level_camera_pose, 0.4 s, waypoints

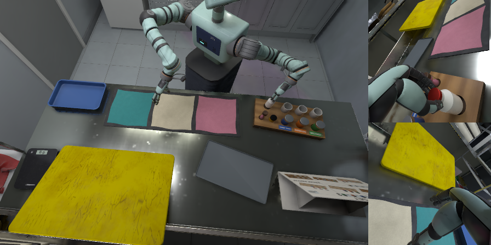R -105 861 573, 0 100 0, -68 0 -73, 81, tips 13 -10 103, 18 89 104, 3 90 105. L 551 933 626, 0 100 0, 67 0 75, 22, tips 13 -20 104, 18 -55 105, 4 -54 105. Base. Camera 1055, 1 90 44, 100 -1 0
R474715393500600500432500427081t500500500i500500500m500500500 L638733407500600500567500575022t500500500i500500500m500500500 B500500500

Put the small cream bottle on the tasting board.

L638734406500600500567500575007t501484496i499511497m500505498
